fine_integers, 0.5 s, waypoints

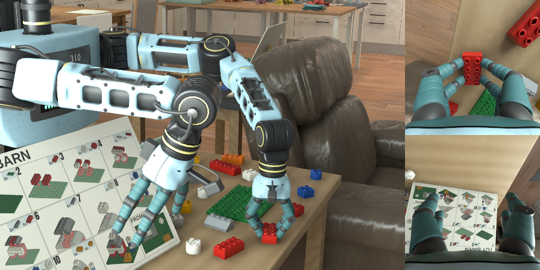R 531 -236 201, -39 -4 -92, 10 -99 -1, 112, tips 19 -66 131, 19 66 131, -19 66 131, -19 -66 131. L 568 159 22, 0 0 -100, -90 -43 0, 24, tips 19 20 129, 19 -21 130, -19 -21 130, -19 20 130. Base. Camera 1071 -958 626, -50 81 -30, 85 52 1
53091,-23573,20076,30583,1623,-6242,11170,1858,-6586,13115,1857,6571,13121,-1857,6576,13119,-1857,-6574,13119,56816,15869,2168,-26524,16824,65,2448,1857,1980,12938,1857,-2088,13016,-1857,-2073,13020,-1857,2001,12999,0,0,0

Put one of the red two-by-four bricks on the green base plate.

53103,-23559,20072,30572,1620,-6249,11170,1857,-6583,13117,1857,6567,13123,-1857,6567,13123,-1857,-6567,13123,52410,18009,6144,-29187,11490,28,948,1857,-816,11485,1857,2199,10259,-1857,2212,10257,-1857,-2205,10259,10,0,-3
